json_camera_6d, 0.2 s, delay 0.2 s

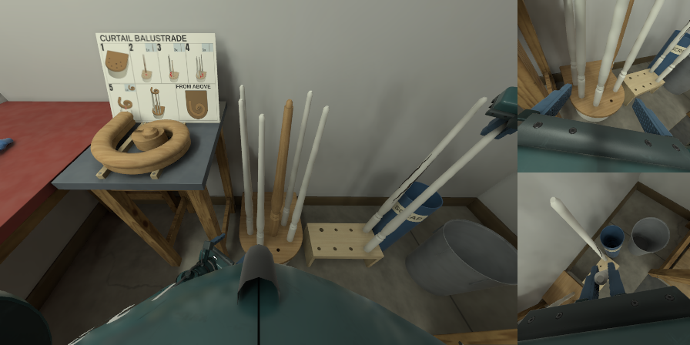R 617 -106 474, 32 33 89, 77 46 -45, 16. L -93 275 678, 50 -19 85, 82 42 -39, 110. Base. Head 0 46. Camera 1037, 0 -70 -72
{"right": {"position": [0.617, -0.106, 0.474], "rotation": [0.554, -0.824, 0.114, 0.770, 0.456, -0.446], "gripper": 0.016}, "left": {"position": [-0.093, 0.275, 0.678], "rotation": [0.280, -0.889, -0.362, 0.820, 0.418, -0.392], "gripper": 0.110}, "base": [0.000, 0.000, 0.000], "head": [0.000, 0.798]}

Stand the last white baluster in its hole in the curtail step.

{"right": {"position": [0.607, -0.140, 0.437], "rotation": [0.555, -0.825, 0.111, 0.770, 0.458, -0.445], "gripper": 0.000}, "left": {"position": [-0.093, 0.275, 0.678], "rotation": [0.280, -0.889, -0.362, 0.820, 0.418, -0.392], "gripper": 0.110}, "base": [0.000, 0.000, 0.000], "head": [0.000, 0.798]}
